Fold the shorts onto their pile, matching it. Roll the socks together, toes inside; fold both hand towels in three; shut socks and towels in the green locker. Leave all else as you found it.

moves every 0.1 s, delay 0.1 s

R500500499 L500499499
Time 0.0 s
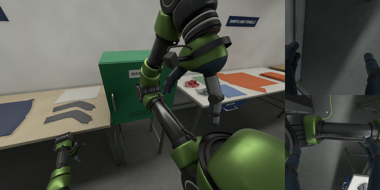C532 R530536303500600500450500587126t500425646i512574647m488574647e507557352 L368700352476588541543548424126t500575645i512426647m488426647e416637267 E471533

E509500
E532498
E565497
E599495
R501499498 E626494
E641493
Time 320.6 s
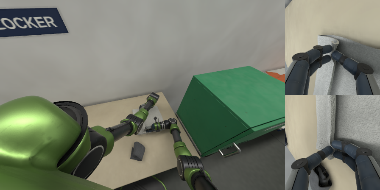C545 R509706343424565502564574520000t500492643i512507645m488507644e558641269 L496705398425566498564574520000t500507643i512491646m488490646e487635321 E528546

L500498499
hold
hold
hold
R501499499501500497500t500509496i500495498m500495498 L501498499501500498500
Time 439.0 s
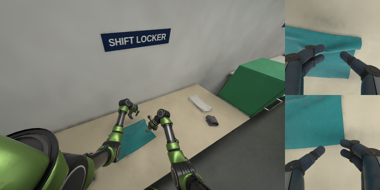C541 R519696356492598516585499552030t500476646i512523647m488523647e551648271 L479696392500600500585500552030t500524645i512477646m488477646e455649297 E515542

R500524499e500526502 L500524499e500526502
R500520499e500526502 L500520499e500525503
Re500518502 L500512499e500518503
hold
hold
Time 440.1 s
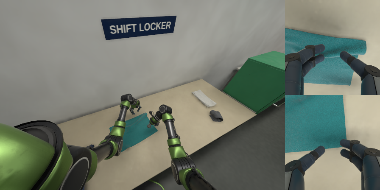C546 R527693356493598516588499547030t500476646i512523647m488523647e554646270 L489693395500600500588500547030t500524645i512477646m488477646e459647301 E518547

hold
hold
hold
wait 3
R501502499499500500500 L501501499
R506514500496500498500 L505514499
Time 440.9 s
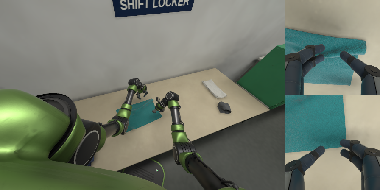C551 R534691356494598516591499541030t500476646i512523647m488523647e556645268 L499691397500600500591500542030t500524645i512477646m488477646e464646305 E522552

R511529502491500497500 L511528500
R515540504488499496500 L515540500500501500500
R516543504487499495500 L516542500
R512537502490499496500 L512537500501501500500
R508529500495500498500 L507530499
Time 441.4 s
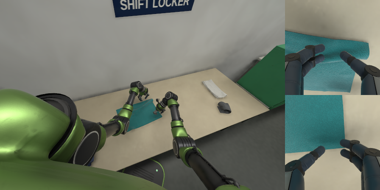C551 R539704357499600503591500542030t500476646i512523647m488523647e556638278 L504704397500600499591501541030t500524645i512477646m488477646e466645306 E522552

R504523498 L504523498
R503520498 L503520498
R502514498 L502513498
hold
hold
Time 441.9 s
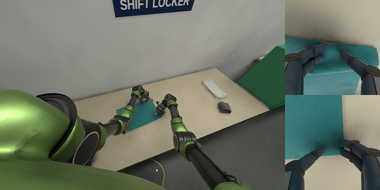C551 R541714357500600500591500542030t500476646i512523647m488523647e557636281 L505713397500600500591500541030t500524645i512477646m488477646e466645307 E522552

hold
hold
Lt500497500i500503500m500503500
Lt500494499i500505499m500505499
R500499499 Lt500501500i500500501m500500501
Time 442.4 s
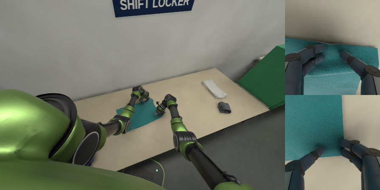C551 R541714357500600500591500542030t500476646i512523647m488523647e557637281 L505714397500600500591500541025t500521645i512479646m488479646e466645307 E522552

R501499499 Lt500503501i500498501m500498501
hold
Li500499500m500499500
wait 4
R500500499 L500500499
R500501499
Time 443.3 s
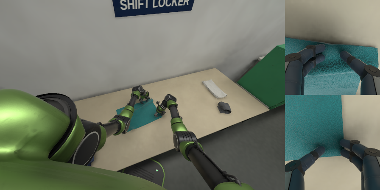C551 R541714357500600500591500542030t500476646i512523647m488523647e557637281 L505714397500600500591500541029t500524646i512477647m488477647e466645307 E522552

R500501499
R500501499
R500501499 L501500499
hold
R500501498
hold
Rt500499500
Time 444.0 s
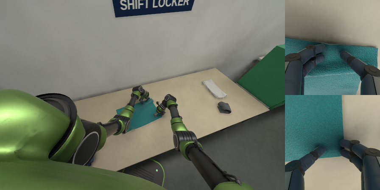C551 R541714358500600500591500542030t500476646i512523647m488523646e557636281 L505714397500600500591500541029t500524646i512477647m488477647e466645307 E522552

L499500500
L499500502
L498500504
L498500505
R501501498 L498500505
L498500505
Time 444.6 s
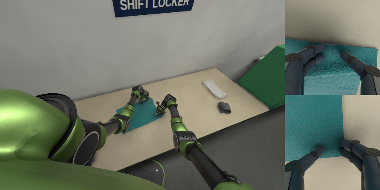C551 R541714358500600500591500542030t500476645i512523646m488523646e557636281 L505714399500600500591500541029t500524646i512477647m488477647e466644309 E522552

L498500506
R500501498 L497500506
L497499506m500499500
L498500505i500499500
Rm500500501 L499500504
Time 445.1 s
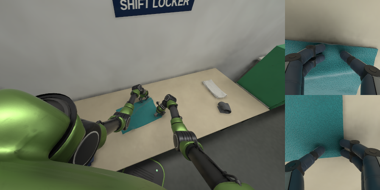C551 R541715358500600500591500542030t500476645i512523646m488523646e557636281 L503714402500600500591500541029t500524646i512477647m488477647e466642312 E522552

hold
Ri500500501
hold
hold
L502491500
L506483501
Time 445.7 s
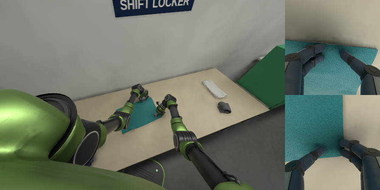C551 R541714358500600500591500542030t500476645i512523647m488523647e557636281 L503714402500600500591500541030t500524646i512477647m488477647e467642313 E522552

L518483504500501500500
L530488507
Ri500500499m500500499 L539494509500502500500
L541497509
L531502507500501499500
